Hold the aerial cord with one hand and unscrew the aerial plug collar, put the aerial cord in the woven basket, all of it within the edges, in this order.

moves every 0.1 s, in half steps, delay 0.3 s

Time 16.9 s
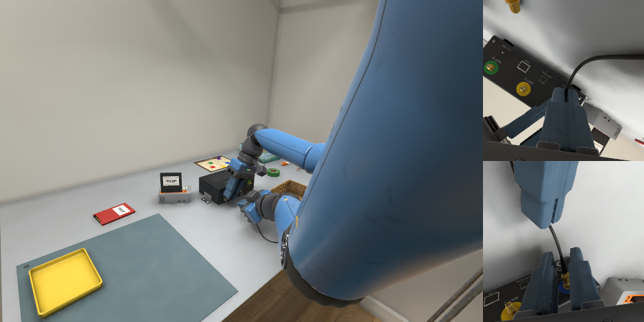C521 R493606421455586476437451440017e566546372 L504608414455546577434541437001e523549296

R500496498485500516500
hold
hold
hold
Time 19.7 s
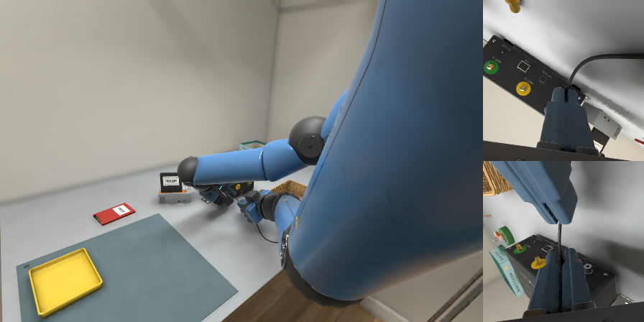C521 R496605423547560565456580459007e530529358 L504608413455546577434541437001e523549296

hold
R500502500498500502510
R498502500494500504500
R498502500488500512500
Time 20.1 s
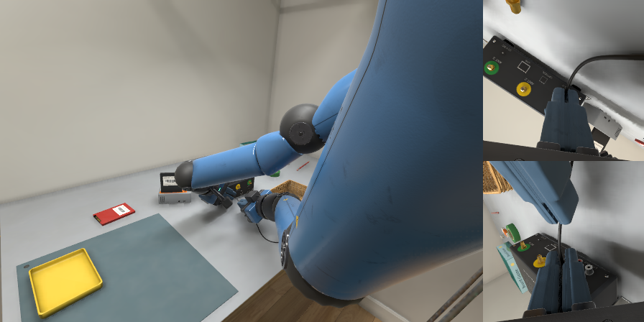C521 R496605423548559565457581459007e530529358 L504608414455546577434541437001e523549296

R498504498479500521500
R500504498469500531500
R500502498463500541500
R498502498458500547500
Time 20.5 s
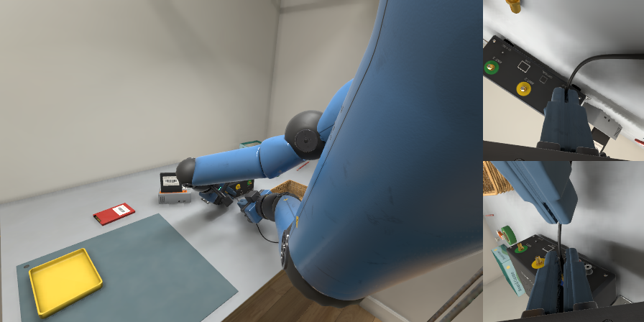C521 R495605423544566561452575454017e538537357 L504608414455546577434541437001e523549296

R498502498454500549500
R496502498452498548500
R496502496452498548500
R496502496452500550500
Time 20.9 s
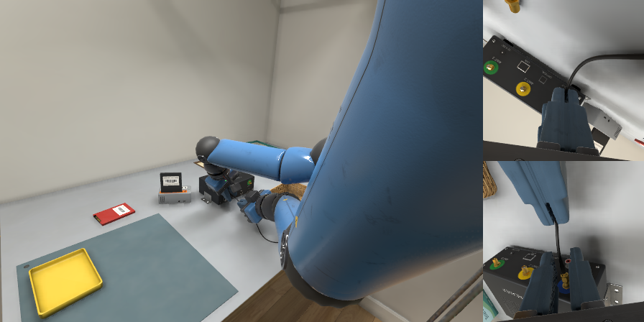C521 R495606423519591537433540437017e552546359 L504608414455546577434541437001e523549296

R496500496450500550500
R496498496450500550500
R496498496452500550500
R496498498452500548500
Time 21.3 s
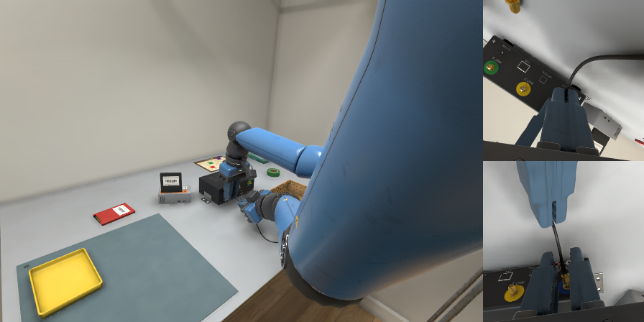C521 R494606422482598502429488431017e562548365 L504608414455546577434541437001e523549296

R496496498450500548500
R498496498459502541500
R500496500473502529500
R500496498485500516500
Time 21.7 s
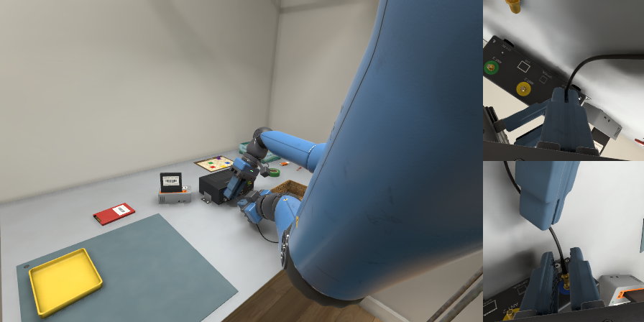C521 R493606421447579468443440444017e566544375 L504608414455546577434541437001e523549296

R500498498
hold
hold
hold
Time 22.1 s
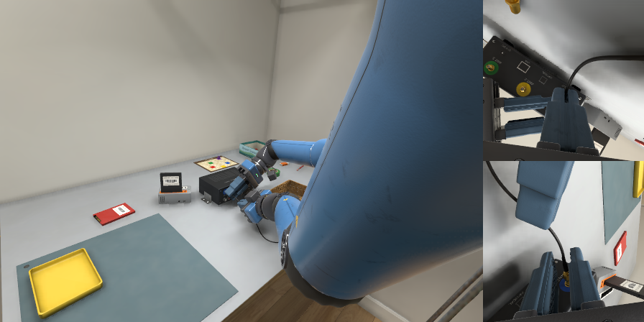C521 R493605421434561456456421458017e567540381 L504608414455546577434541437001e523549296

hold
R500500500502500500483
R500500498504500496500
R500500498510500490500
R500500500517500483500
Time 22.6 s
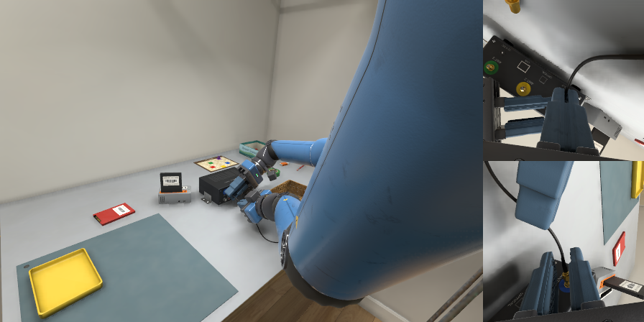C521 R493605421434561456456421457017e567541381 L504608414455546577434541437001e523549296

R502502500527500471500
R504504502537500461500
R504504502541500457500
R504504502541500457500
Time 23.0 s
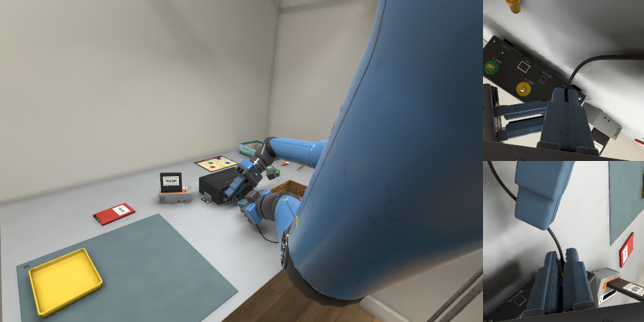C521 R493605421441572463448431450008e567545375 L504608414455546577434541437001e523549296

R502502502541500457500
R502502502539500457500
R504502504539500457500
R504500504539498457500
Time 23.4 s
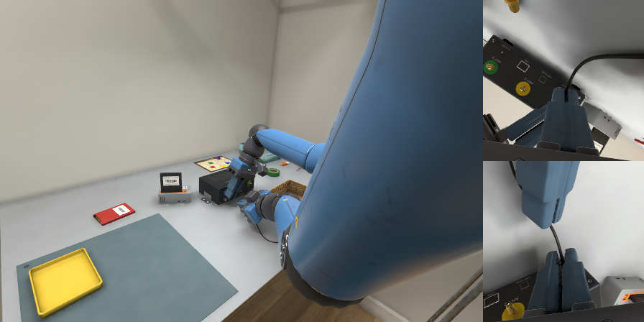C521 R494606422469595490431471434007e563548365 L504608413455546577434541437001e523549296

R504500504539498457500
R502500502539500459500
R502500502541500459500
R502500502539498457500
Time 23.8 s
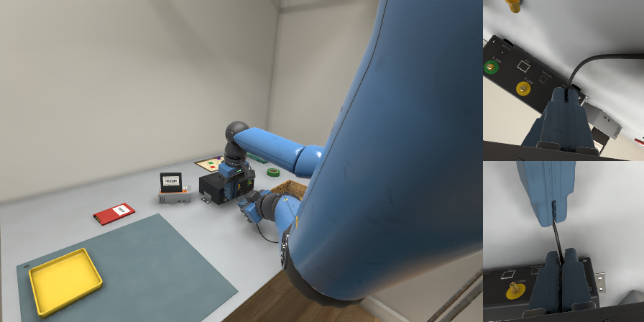C521 R494606422503598521429517432007e555546360 L504608413455546577434541437001e523549296

R502500502535498459500
R502500502533500463500
R500500502529500471500
R500500502521498479500
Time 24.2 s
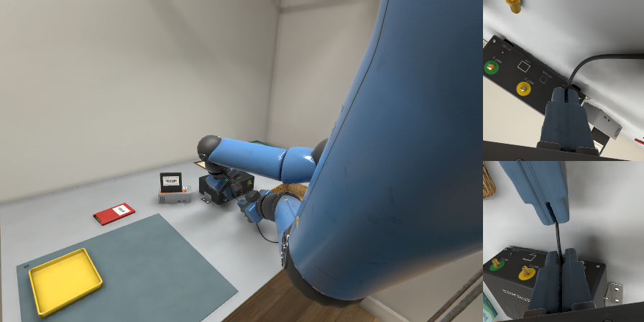C521 R495606423533580550441559444007e543541357 L504608413455546577434541437001e523549296

R500500500512498486500
R500500500504500494500
hold
hold
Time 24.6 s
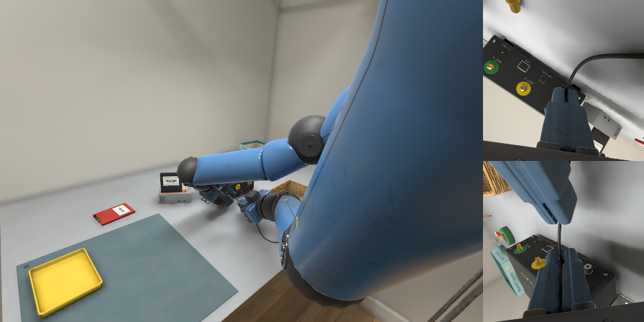C521 R496605423547560565456580459007e531530358 L504608413455546577434541437001e523549296

R500502500498500502510
R500502500494500504500
R498502498488500512500
R498504498479500521500
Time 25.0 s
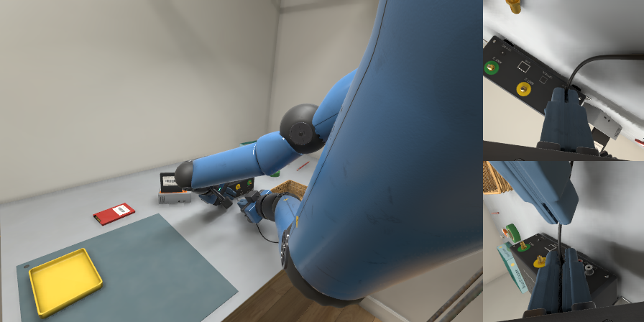C521 R496605423548559565457581459007e531530358 L504608414455546577434541437001e523549296

R502504498469500531500
R502502500463500539500
R498502498459500545500
R496502498454500549500
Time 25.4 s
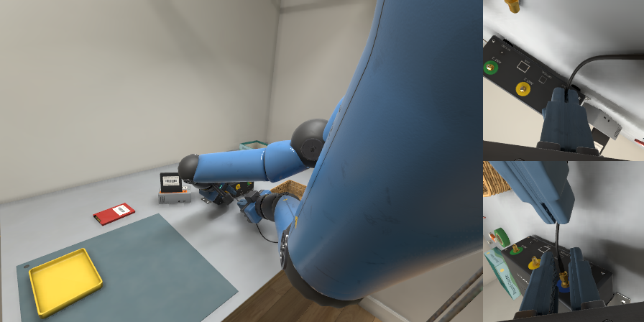C521 R495606423540572557448569450017e542540357 L504608414455546577434541437001e523549296

R496502496452500550500
R496502496452500550500
R496500498452500550500
R496500498450500550500
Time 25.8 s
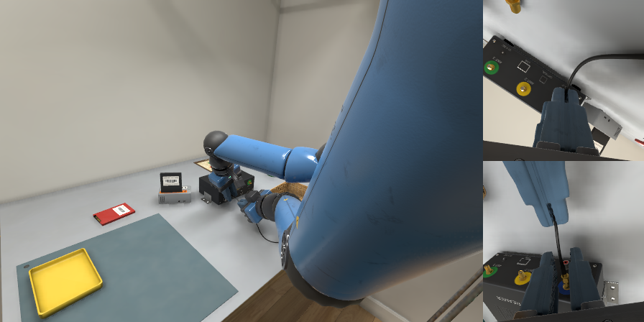C521 R495606422510595529430527434017e555547360 L504608414455546577434541437001e523549296

R496498496450500550500
R496498496452500550500
R496498498452500548500
R496496498452500548500
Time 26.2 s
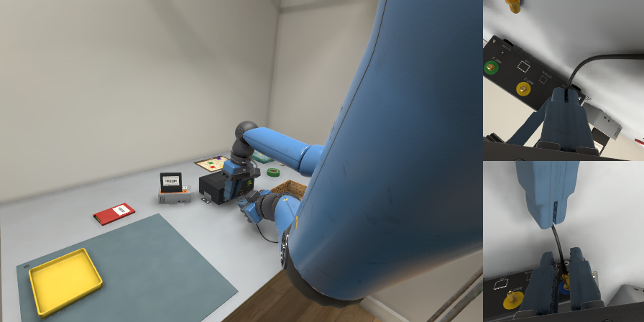C521 R494606421472596492430474433017e564547367 L504608414455546577434541437001e523549296

R498496498461500541500
R500496500473500529500
R500496500485502516500
R500498498
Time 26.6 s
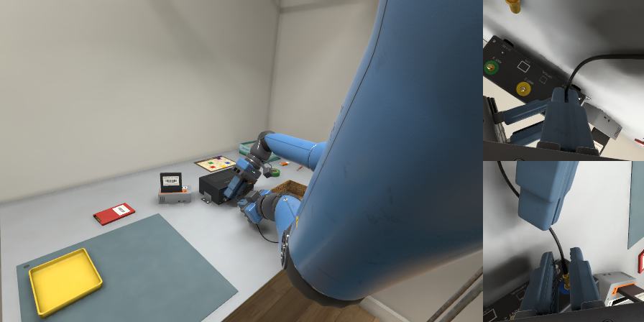C521 R493606421441571462448430450017e567543377 L504608414455546577434541437001e523549296

R500500498498500500500
R500500498
hold
R500500500500500500483
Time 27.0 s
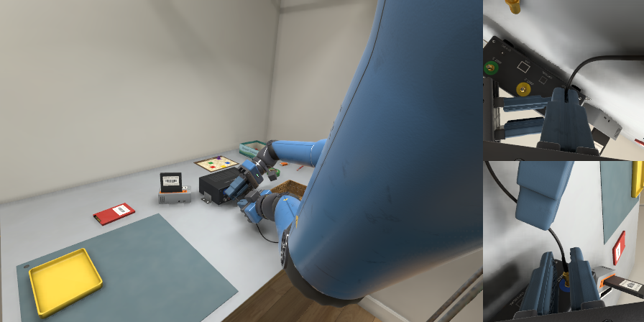C521 R493605421434561456455421458017e567541381 L504608414455546577434541437001e523549296

R500500500502500500500
R500500500504500498500
R500500498508500492500
R502502500515500484500
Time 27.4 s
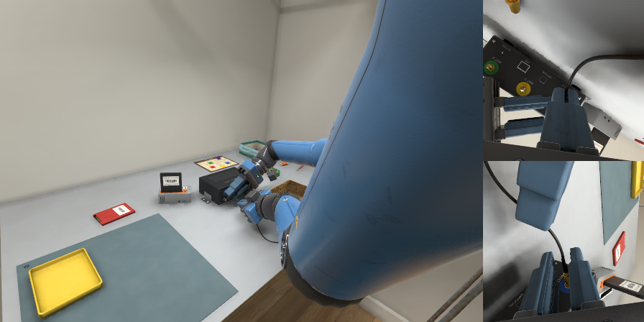C521 R493605421434561456456421458017e567541380 L504608414455546577434541437001e523549296

R502504500523500473500
R502504502533500463500
R502504502541500457500
R502504502541500457500
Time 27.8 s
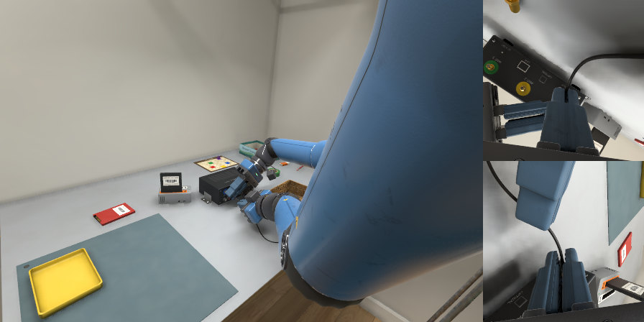C521 R493605421440570462449429451007e567544375 L504608414455546577434541437001e523549296

R504504502539498457500
R504502502539498457500
R504502502541500457500
R504502502541500459500
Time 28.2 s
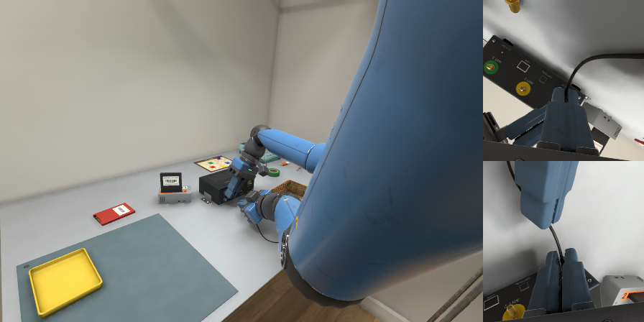C521 R494606421467594488431467435007e563547366 L504608413455546577434541437001e523549296

R504502502539498457500
R504500502539498457500
R504500502539500457500
R504500502539500457500
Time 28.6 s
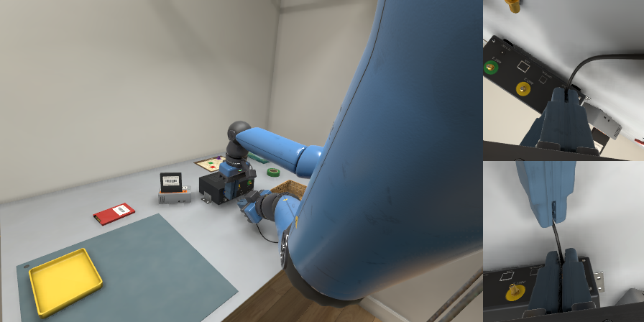C521 R494606422499598519428513432007e556547360 L504608414455546577434541437001e523549296

R502500502537498459500
R502500502533500463500
R502500502529500467500
R500500502523498475500
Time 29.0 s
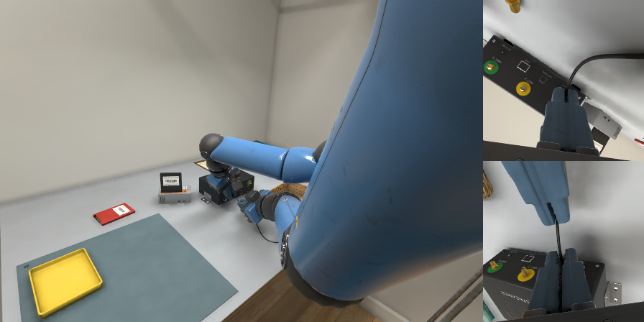C521 R495606423531582549440556443007e545542357 L504608413455546577434541437001e523549296

R500500500517498483500
hold
R500502500500500498500
hold
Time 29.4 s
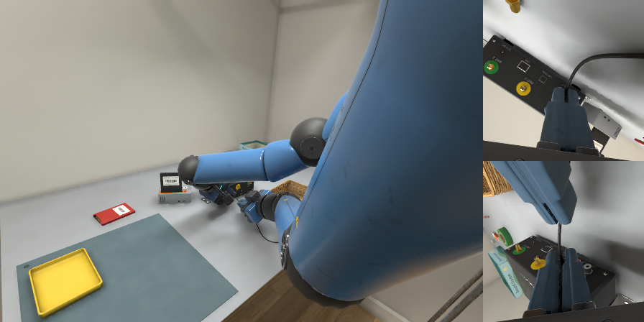C521 R496605423547561564455579458007e531531358 L504608413455546577434541437001e523549296

hold
R500502500496500502510
R498502500494500506500
R498504500488500514500
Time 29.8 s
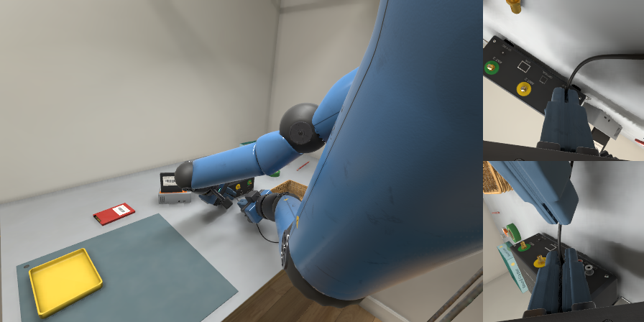C521 R496605423548558566457581460007e530529358 L504608414455546577434541437001e523549296

R498504500479500521500
R498506500469500531500
R498504498461500539500
R498502496457500545500
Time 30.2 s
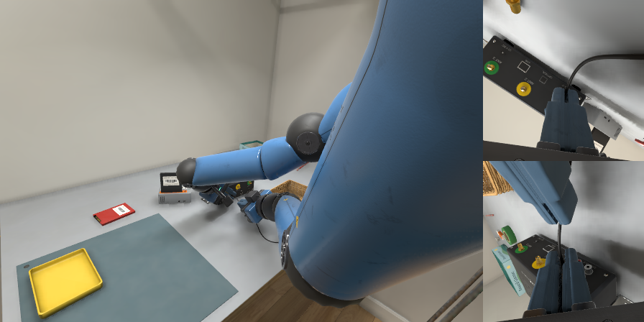C521 R495605423544566561451574454015e538537357 L504608414455546577434541437001e523549296

R498502498454500549500
R498502498452500550500
R496500496452500550500
R496500496452500550500
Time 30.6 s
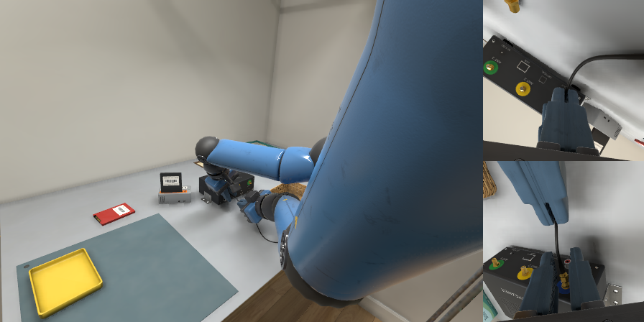C521 R495606422519591537433540437017e552546359 L504608414455546577434541437001e523549296

R496500496452498550500
R496498496452500550500
R496498496450500548500
R496498498450500550500
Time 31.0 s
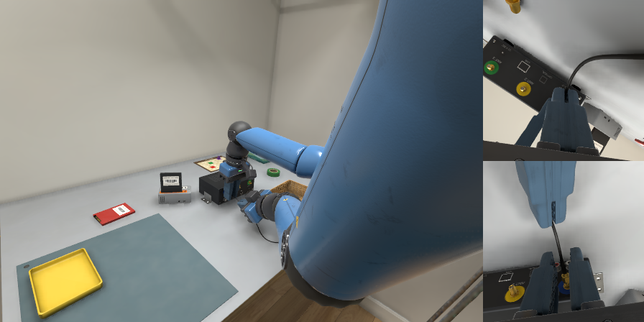C521 R494606422482598502428488431017e562548365 L504608414455546577434541437001e523549296

R496498498452500550500
R498496498461500541500
R500496500473500527500
R500496498485502516500
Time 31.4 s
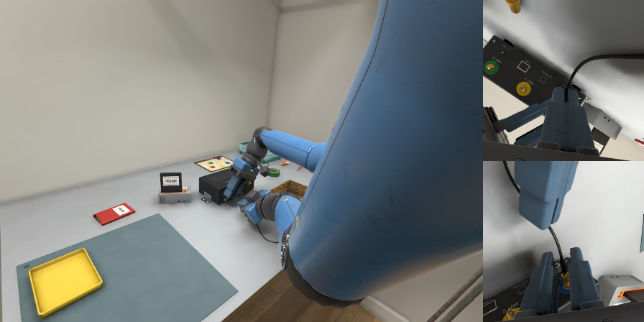C521 R493606421447579468443439445017e567544375 L504608414455546577434541437001e523549296

R500498498
hold
hold
R500500500500498498483
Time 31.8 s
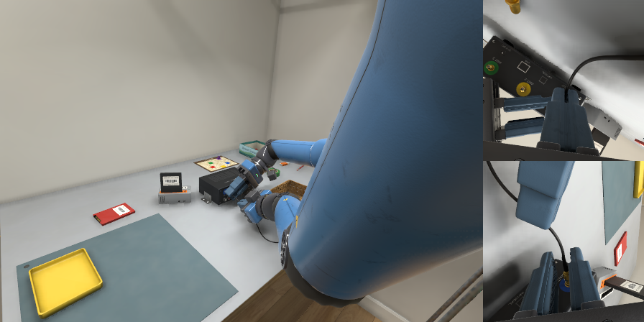C521 R493605421434561456456421458017e567541380 L504608414455546576434541437001e523549296

R500502500502498496500
R500500500510500490500
R502502498519500481500
R502502498529500471500
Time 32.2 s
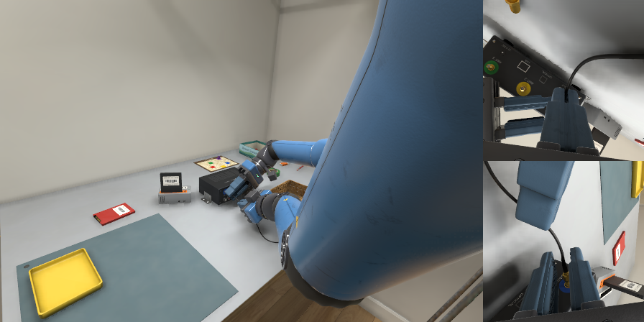C521 R493605421434561456455422457017e567541381 L504608414455546577434541437001e523549296

R504504500537500461500
R504504502539500457500
R504504502539500457500
R504504502541500457500
